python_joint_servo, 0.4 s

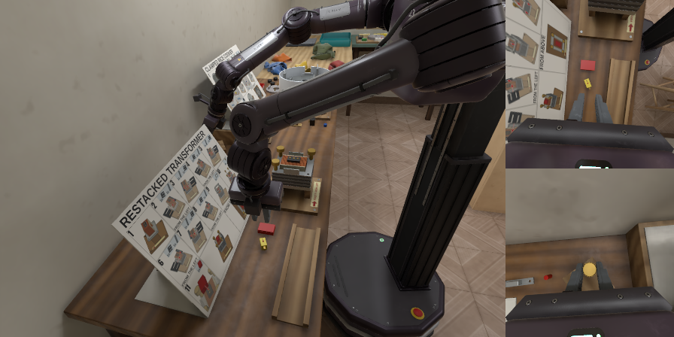R joints 85 16 -124 44 -45 1 -36, 725 -234 89, 41 -11 -91, -27 -96 0, 24. L joints 104 46 -131 84 -54 27 -156, 520 278 142, -7 -25 -97, -96 27 0, 20. Torso joints 790. Base. Camera 514 775 629, 3 -82 -57, -100 0 -6
right.servo_j([1.483, 0.273, -2.164, 0.769, -0.779, 0.012, -0.625])
right.gripper.move(0.024)
left.servo_j([1.822, 0.809, -2.288, 1.466, -0.943, 0.466, -2.723])
left.gripper.move(0.020)
torso.move(0.790)
base.move(0.000, 0.000, 0.000)

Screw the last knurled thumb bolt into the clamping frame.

right.servo_j([1.561, 0.322, -2.141, 0.872, -0.836, -0.006, -0.613])
right.gripper.move(0.000)
left.servo_j([1.823, 0.811, -2.288, 1.470, -0.943, 0.464, -2.723])
